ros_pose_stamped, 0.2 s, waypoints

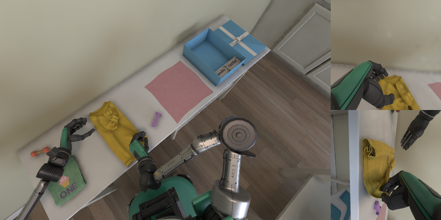R 479 -92 46, 53 -56 -64, 72 69 0, 0, tips 16 43 122, 21 58 125, 4 58 124, -12 54 122, -27 56 109. L 635 119 90, 27 -80 -53, -95 -33 0, 49, tips 15 -15 124, 21 -79 125, 4 -79 125, -13 -80 122, -27 -82 109. Base. Camera 339 -132 759, 31 -15 -94, -42 -91 1
right_pose: {position: {x: 0.4794, y: -0.0919, z: 0.0464}, orientation: {x: 0.356, y: 0.833, z: -0.166, w: 0.391}}
right_gripper: {position: 0.0000}
right_thumb: {thumb_x: 0.0160, thumb_y: 0.0428, thumb_z: 0.1217}
right_index: {index_x: 0.0209, index_y: 0.0579, index_z: 0.1248}
right_middle: {middle_x: 0.0037, middle_y: 0.0575, middle_z: 0.1243}
right_ring: {ring_x: -0.0123, ring_y: 0.0536, ring_z: 0.1218}
right_little: {little_x: -0.0274, little_y: 0.0562, little_z: 0.1095}
left_pose: {position: {x: 0.6347, y: 0.1193, z: 0.0901}, orientation: {x: 0.713, y: -0.507, z: 0.394, w: 0.283}}
left_gripper: {position: 0.0493}
left_thumb: {thumb_x: 0.0147, thumb_y: -0.0150, thumb_z: 0.1240}
left_index: {index_x: 0.0211, index_y: -0.0792, index_z: 0.1253}
left_middle: {middle_x: 0.0040, middle_y: -0.0793, middle_z: 0.1253}
left_ring: {ring_x: -0.0127, ring_y: -0.0796, ring_z: 0.1218}
left_little: {little_x: -0.0271, little_y: -0.0817, little_z: 0.1095}
base: {forward: 0.0000, left: 0.0000, turn_left: 0.000}

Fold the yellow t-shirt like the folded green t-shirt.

right_pose: {position: {x: 0.4755, y: -0.0814, z: 0.0446}, orientation: {x: 0.325, y: 0.822, z: -0.173, w: 0.435}}
right_thumb: {thumb_x: 0.0167, thumb_y: 0.0478, thumb_z: 0.1200}
right_index: {index_x: 0.0205, index_y: 0.0521, index_z: 0.1226}
right_middle: {middle_x: 0.0038, middle_y: 0.0557, middle_z: 0.1235}
right_ring: {ring_x: -0.0123, ring_y: 0.0535, ring_z: 0.1218}
right_little: {little_x: -0.0270, little_y: 0.0569, little_z: 0.1095}
left_pose: {position: {x: 0.6349, y: 0.1194, z: 0.0898}, orientation: {x: 0.713, y: -0.507, z: 0.393, w: 0.283}}
left_gripper: {position: 0.0497}
left_thumb: {thumb_x: 0.0148, thumb_y: -0.0147, thumb_z: 0.1240}
left_middle: {middle_x: 0.0040, middle_y: -0.0796, middle_z: 0.1252}
left_ring: {ring_x: -0.0126, ring_y: -0.0798, ring_z: 0.1218}
left_little: {little_x: -0.0271, little_y: -0.0819, little_z: 0.1095}
